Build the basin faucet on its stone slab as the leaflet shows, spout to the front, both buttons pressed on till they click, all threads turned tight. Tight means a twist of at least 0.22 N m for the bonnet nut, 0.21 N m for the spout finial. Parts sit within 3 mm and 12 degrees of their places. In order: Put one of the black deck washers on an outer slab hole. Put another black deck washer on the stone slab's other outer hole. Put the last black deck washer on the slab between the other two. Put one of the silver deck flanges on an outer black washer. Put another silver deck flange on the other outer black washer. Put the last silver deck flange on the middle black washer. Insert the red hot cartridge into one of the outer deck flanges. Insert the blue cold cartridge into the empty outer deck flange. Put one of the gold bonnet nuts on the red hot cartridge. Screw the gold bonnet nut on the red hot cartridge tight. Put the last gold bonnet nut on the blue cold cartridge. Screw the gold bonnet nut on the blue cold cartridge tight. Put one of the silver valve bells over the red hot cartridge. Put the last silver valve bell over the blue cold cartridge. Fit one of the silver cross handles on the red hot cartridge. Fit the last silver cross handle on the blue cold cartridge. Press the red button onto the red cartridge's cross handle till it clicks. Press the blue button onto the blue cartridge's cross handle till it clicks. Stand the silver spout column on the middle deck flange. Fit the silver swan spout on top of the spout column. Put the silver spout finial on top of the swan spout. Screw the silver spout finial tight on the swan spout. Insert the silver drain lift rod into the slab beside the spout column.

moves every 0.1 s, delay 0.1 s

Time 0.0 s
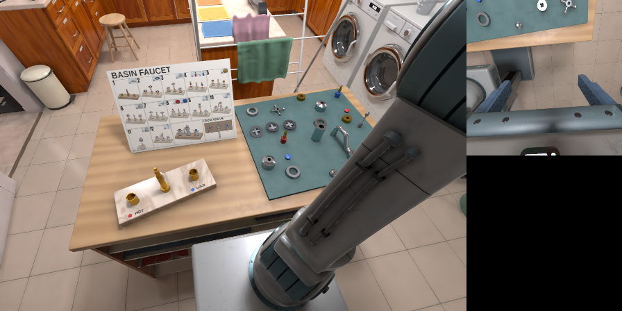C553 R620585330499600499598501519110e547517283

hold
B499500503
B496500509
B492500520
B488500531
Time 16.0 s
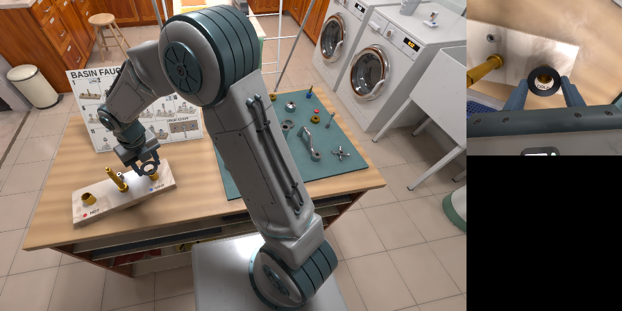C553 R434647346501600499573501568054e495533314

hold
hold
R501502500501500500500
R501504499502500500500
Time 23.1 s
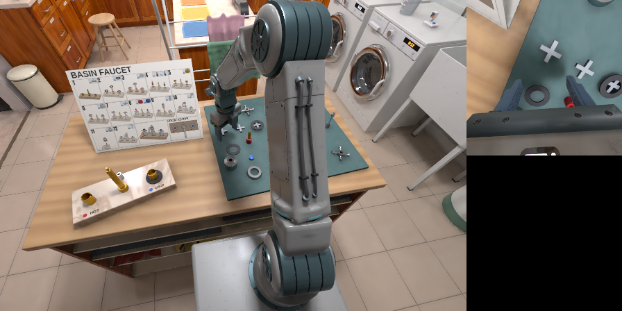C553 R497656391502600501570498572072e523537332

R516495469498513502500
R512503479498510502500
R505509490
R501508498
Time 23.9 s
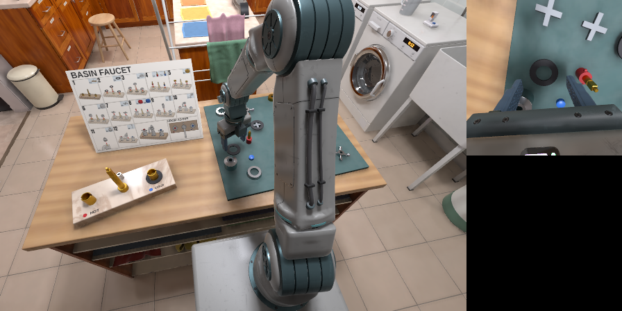C553 R502657380499600499581501559072e526532327

R499516501
R499519501
R499517501501501499491
R499511500
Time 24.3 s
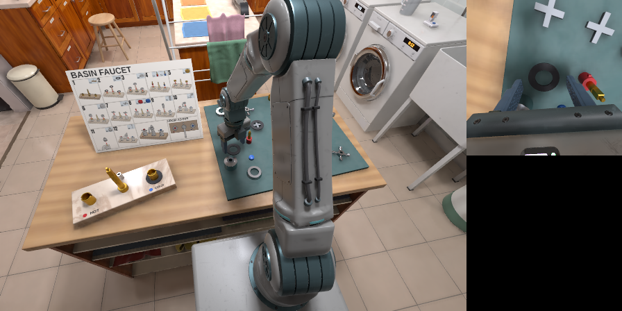C553 R502662380500600499581501559072e525535330

R499505500500500500500
hold
hold
hold
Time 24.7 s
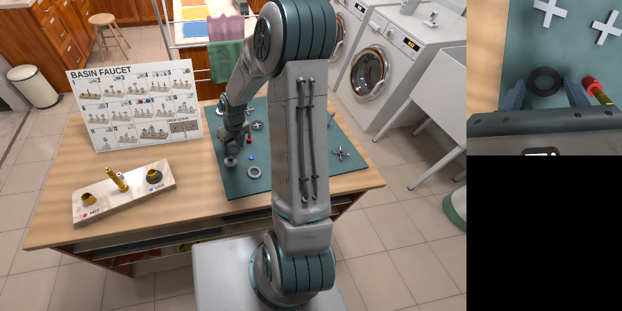C553 R502665380500600499581500558063e523536332

R500500500500500500460
R501500500500500500460
R500500500500500500490
R500500500500500500490
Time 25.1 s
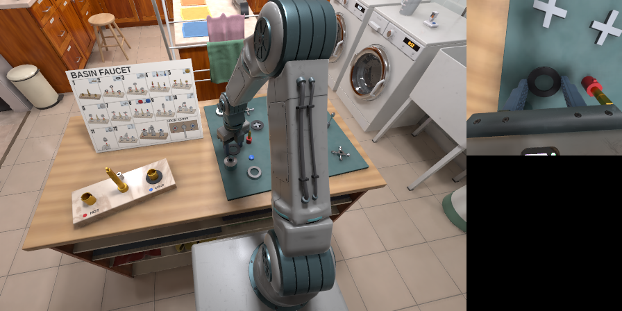C553 R502665380500600499581500558054e524536332

R500500500500500500490
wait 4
R500490500
R498480500
R485474499500499500500
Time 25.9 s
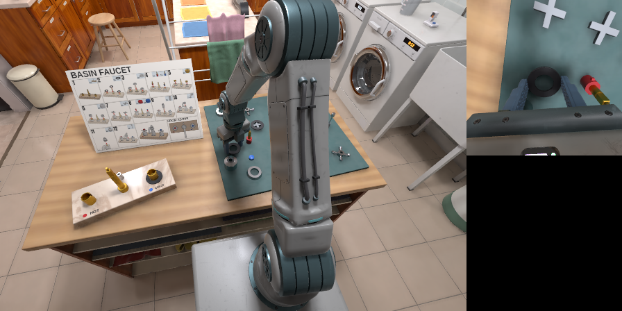C553 R502663380500600499581500558054e524536331

R469476499500498500500
R455483498500497500500
R448490498500497500500
R446494498500497500500
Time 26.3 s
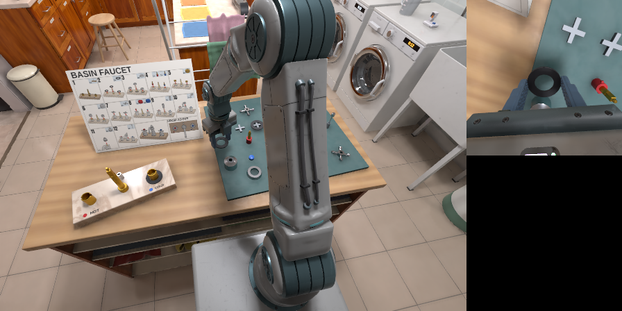C553 R488654379500600499580500561054e520533326

R446495498500497500500
R446494498500497500500
R445494497500497501500
R445494498500497501500
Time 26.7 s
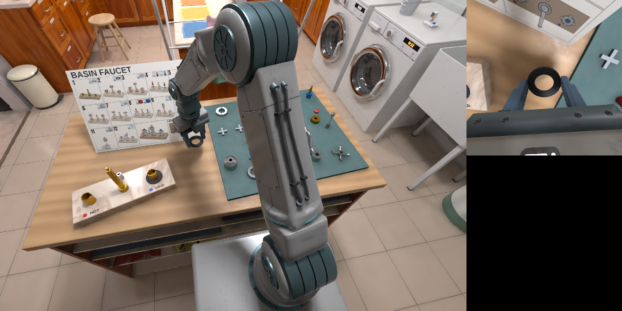C553 R462651379500600499576500564054e506537327

R446494498
R446494498500498500500
R446494497500497500500
R447494494500497500500
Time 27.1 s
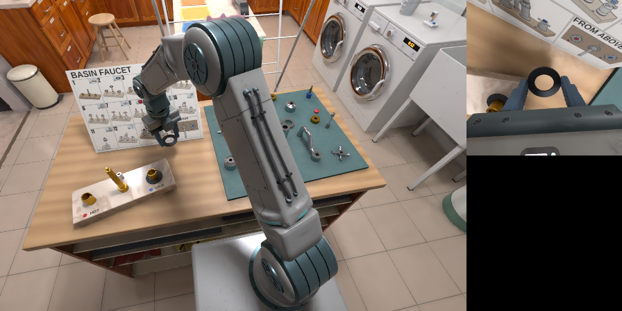C553 R441649378501600499574500567054e498542329

R447494491500497501500
R448494485500497501500
R451493479500496500500
R454493472501496500500
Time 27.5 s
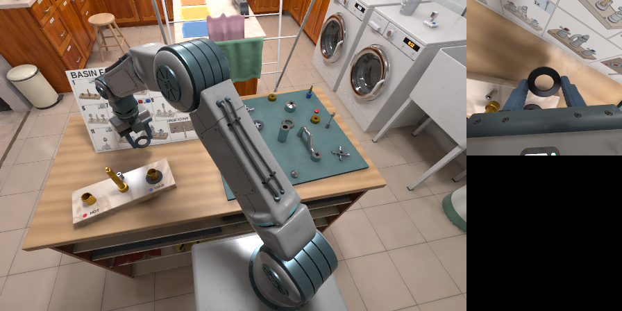C553 R419647373500600499571500570054e486549328

R458493467501497500500
R463494461500497500500
R468494457500497501500
R474495453500498501500
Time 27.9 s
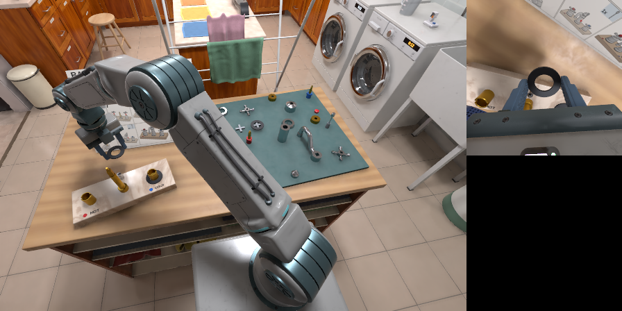C553 R402644358501600500568500574054e475553322

R478495450499498500500
R481495449499497500500
R484496449
R487503454500498500500
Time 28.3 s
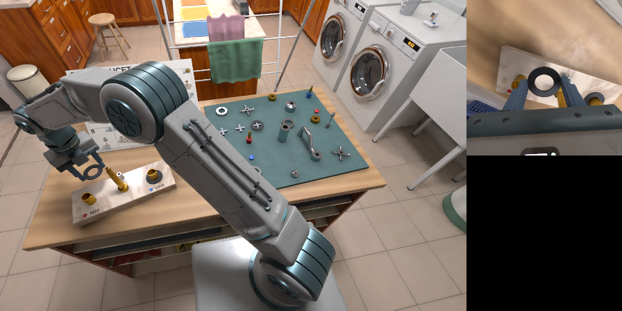C553 R393642337500600499565500576054e471551313

R489511463
R493518479
R497520492
R500513499
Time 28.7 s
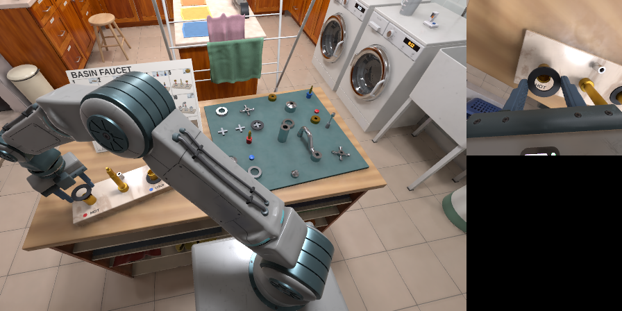C553 R389647324501600500564500577054e467551307

hold
hold
hold
R500501501
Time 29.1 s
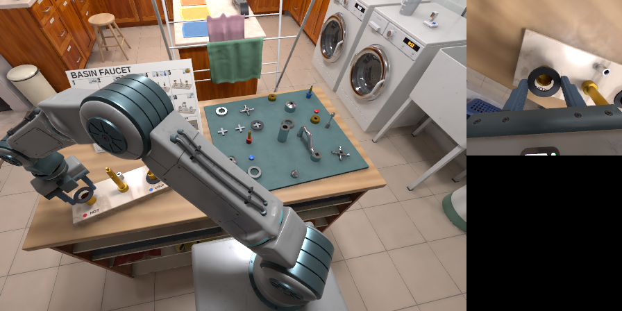C553 R389649323501600499564500577054e466552307

R500502501501500500500
R500504501
R500505500501500501500
R500506500
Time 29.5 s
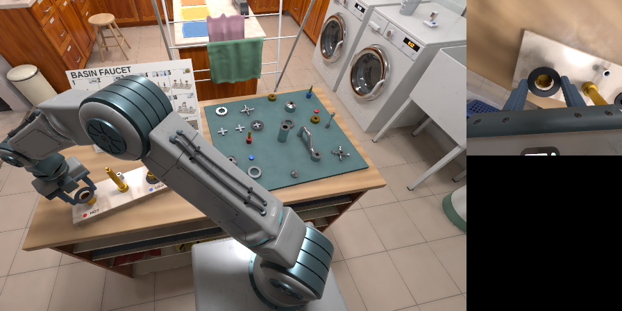C553 R389651324501600500564499577054e465552307

R500505500
R500506500
R500506500
R500505500
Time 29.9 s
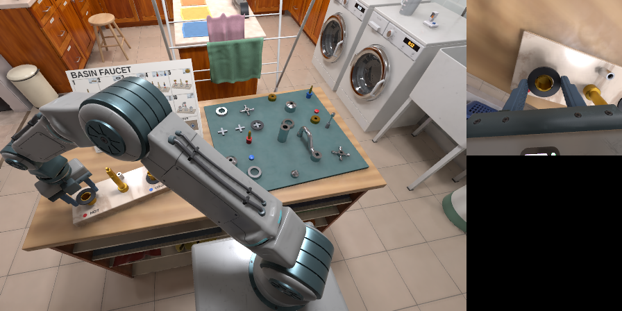C553 R389653324500600501564500577054e465553307

R500505500
R500506500
R500506500
R500506500
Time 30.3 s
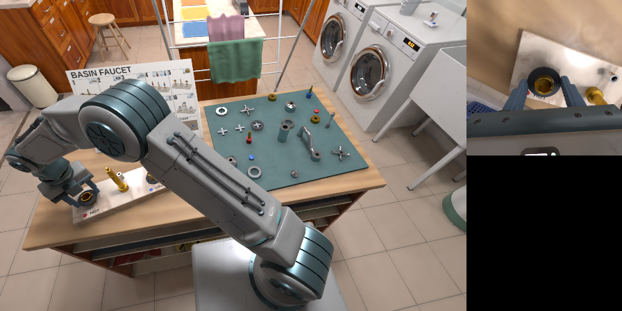C553 R388656324500600501564500577054e464554307

R500505500
R500505500
R500505500
R500506500
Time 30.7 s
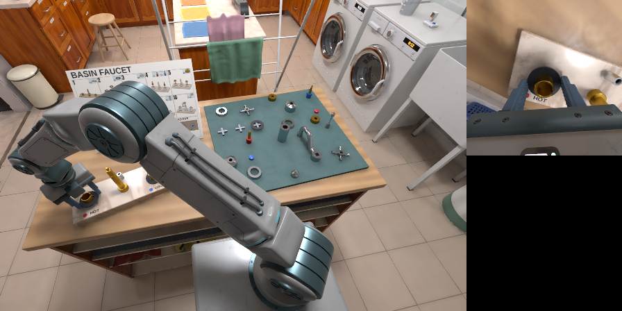C553 R388658324500600501564500577054e463555308

R500507500
R500505500
R500503500
hold
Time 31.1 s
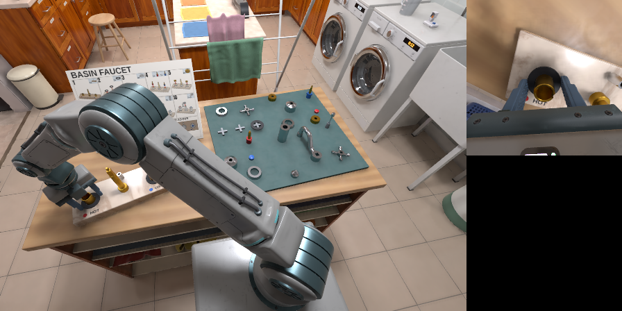C553 R389660324500600501564500577054e463556308

hold
R500500500500500500513
hold
hold
hold
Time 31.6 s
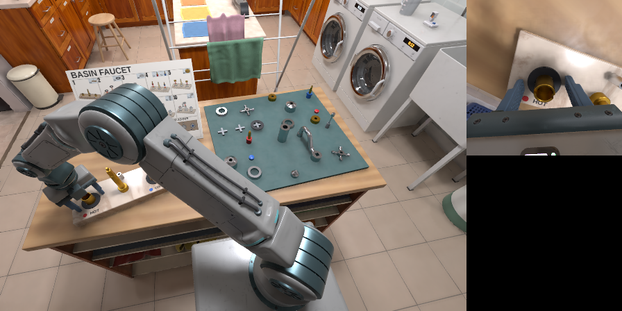C553 R388660324500600501564499577067e463556308

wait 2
R501488500e505495502
R501473501
R503459503
R505453508500500499500
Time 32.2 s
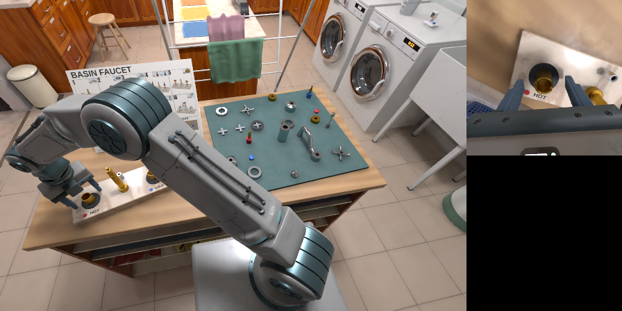C553 R389653324500600501564500577067e465554308

R513460521498501498500
R522474535497502497500
R527488545497503496500
R529497546497503496505
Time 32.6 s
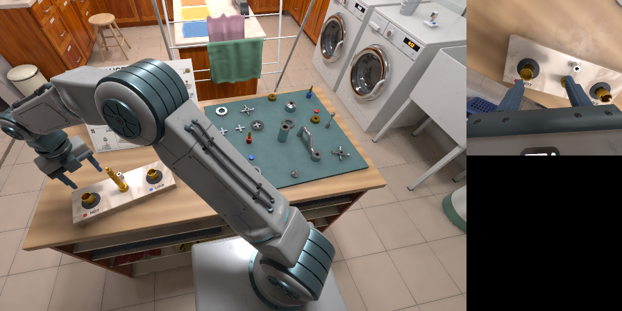C553 R395638335503600498566500576067e471548310

R531501546497502496500
R534501545496502496500
R536501543496503497500
R538501541497503497500
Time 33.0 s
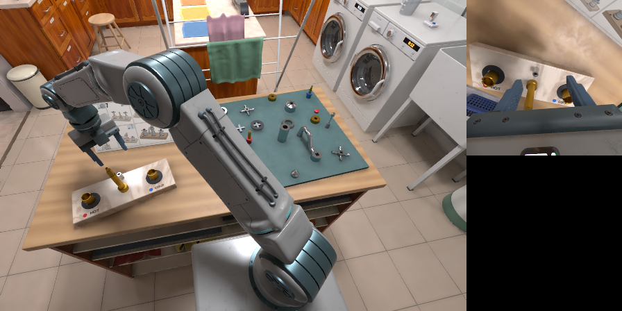C553 R409638354508599493568500573072e477549320

R541501538497503496500
R543501535496503496500
R545501532496503496500
R547500530496503496500
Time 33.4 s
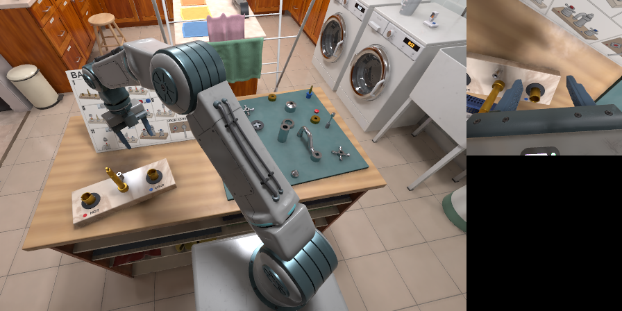C553 R426639370513598487572500570072e484550328

R549500527496503496500
R551500524496503496500
R552501521496503496500
R552501519496503496500
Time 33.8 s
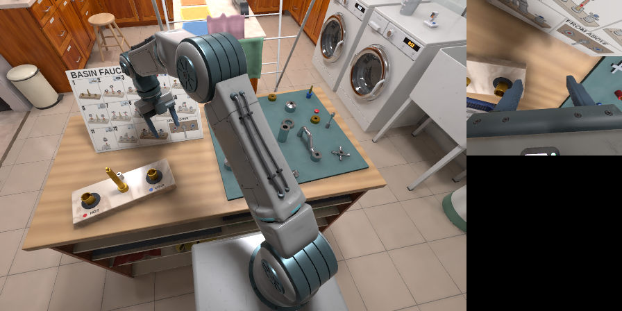C553 R447639381517596480575500567072e493549334

R552501519496503496500
R553500519496503497500
R554500518496503497500
R553500518496503496500
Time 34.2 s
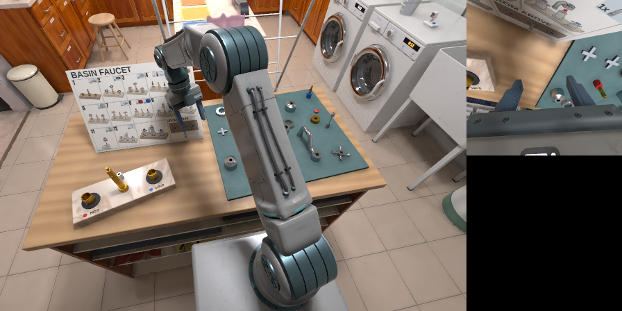C553 R470639389521594473578501563072e502548338

R552501518496503496500
R553501519496503497500
R553500519496503497500
R553500518496503496500
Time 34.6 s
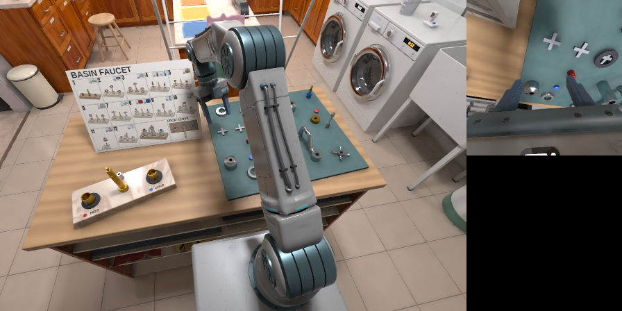C553 R492639397524591467580501560072e510550343

R552501518496503496500
R552502518496503497500
R551503518496503497500
R548508516496503497500
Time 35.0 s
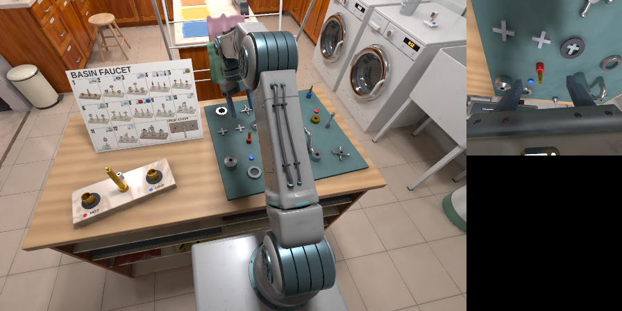C553 R514640405526588460583501556072e518554348

R536520512497502498500
R522530508498501499500
R510531504
R503527501
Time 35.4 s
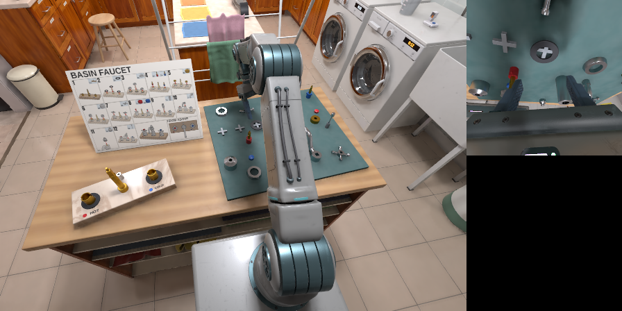C553 R527649410527585456585501553072e524563355

R500516499
hold
hold
hold
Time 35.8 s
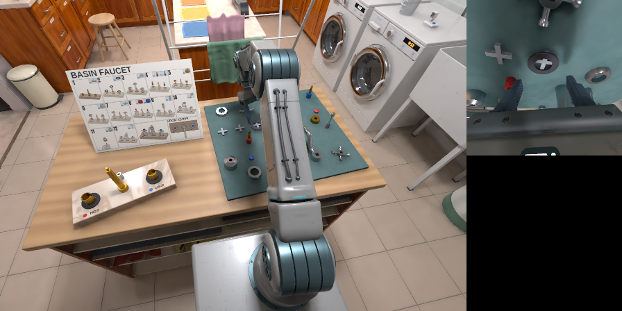C553 R528655410527586456585501553072e524567357

R500508501
R500515501
R500518501
R500516500500500500491
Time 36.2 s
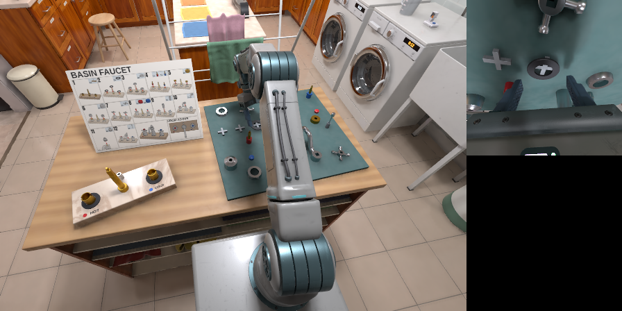C553 R528659410527585456585501553072e524569358

R500511500e503506503
hold
R500501500
hold
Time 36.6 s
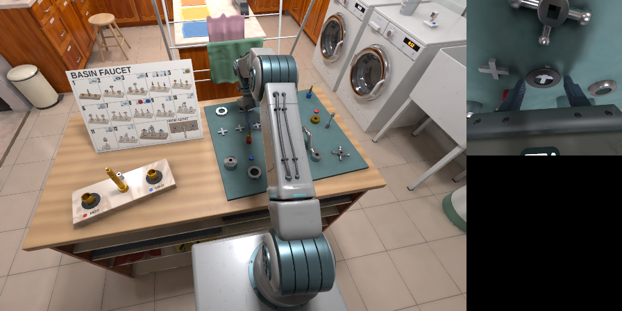C553 R528663410527585456585501553063e524571359

R500500500500500500460
R500499500500500500460
R500500500500500500490
R500500500500500500490
R500500500500500500490
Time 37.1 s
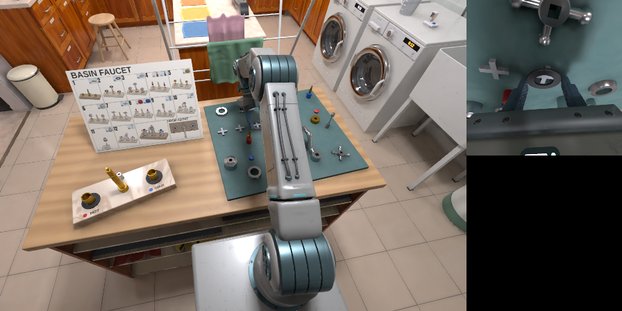C553 R528663410527585456585501553055e524571359

hold
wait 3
R500490500
R500478499
R496465497
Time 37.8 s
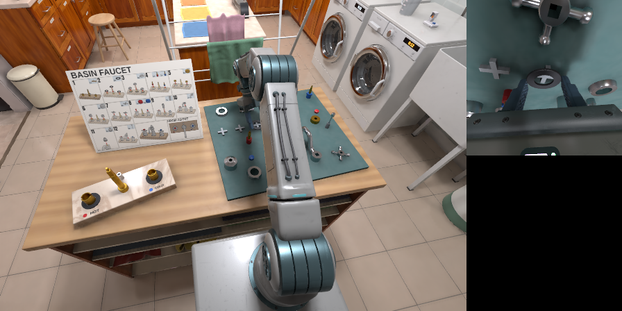C553 R528661410527585456585501553055e524571359

R489459492
R475465484500499500500
R463475476500498500500
R457482472499497499500
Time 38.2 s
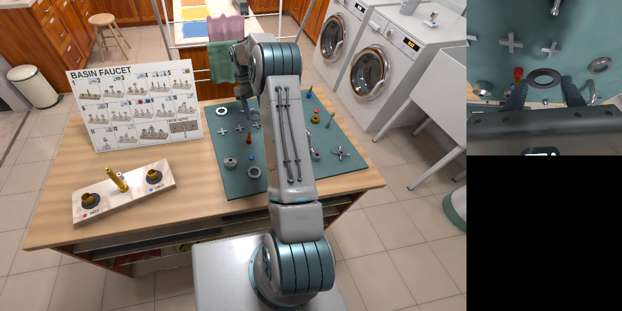C553 R522646407527586456584501554055e522560353

R456485471
R456487471500498500500
R456486471500498501500
R456486471500498501500
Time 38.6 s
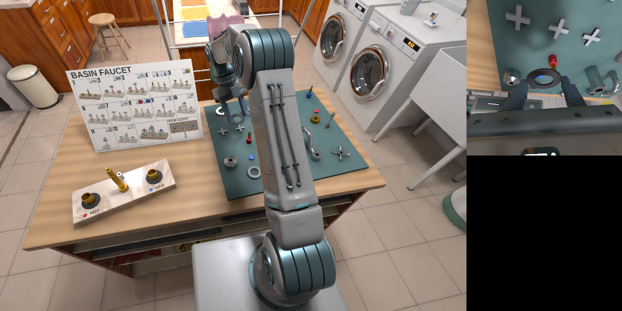C553 R504640394530585457582500557055e514551345

R456486471499497500500
R456486471
R456487471500498500500
R456486471500498500500
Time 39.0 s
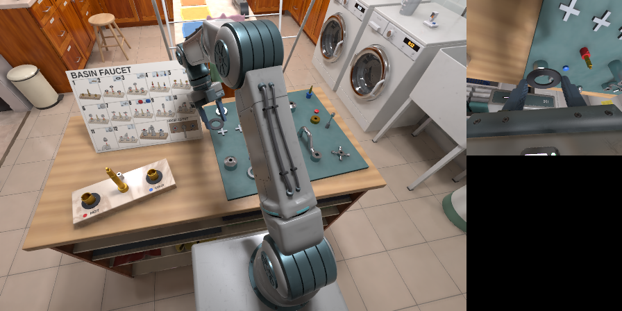C553 R485634382531585458580500560055e507546338

R457486471500497500500
R456487471
R456486471499498500500
R456486471499497500500
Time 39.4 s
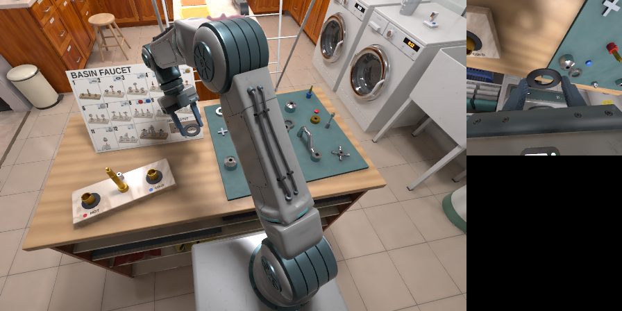C553 R467628369533585460578499563055e500543331

R456487471
R456487471500498501500
R457486471500498501500
R457486471500498500500
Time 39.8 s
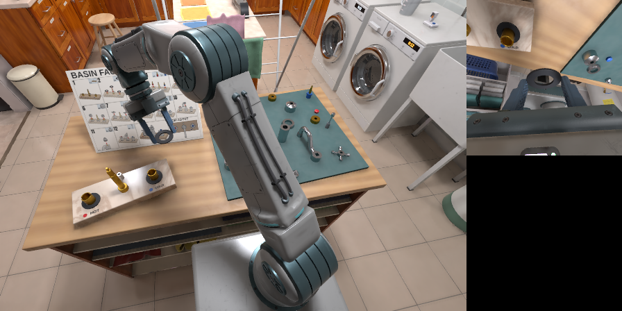C553 R448622357534585461576500565055e492543327

R456486471500497500500
R456487471
R457488471500498500500
R459493473499498500500
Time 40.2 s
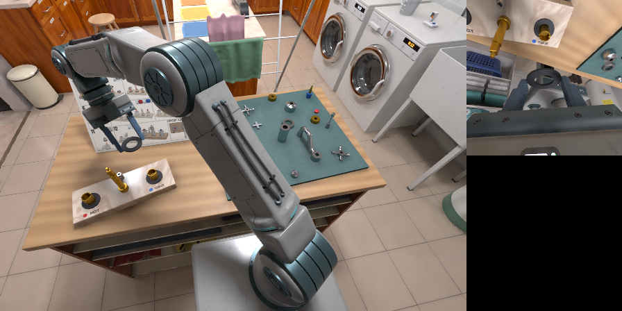C553 R429616345536585462573500568055e482547322

R462501475499498500500
R474515483
R486525491500499500500
R495527497
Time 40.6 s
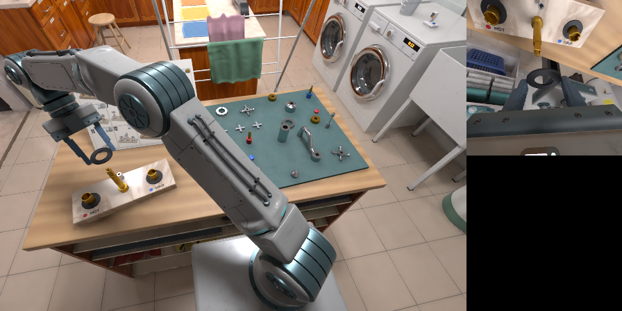C553 R414617335537585463571500570055e471554319

R499522499
R501513500
hold
hold
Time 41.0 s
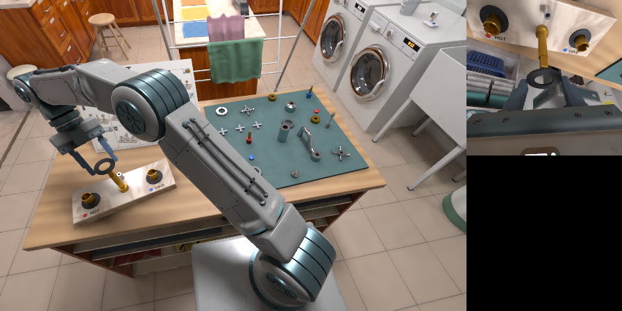C553 R413626333537585463571500571055e469557320

hold
R500510500
R500520500500500501500
R500527500
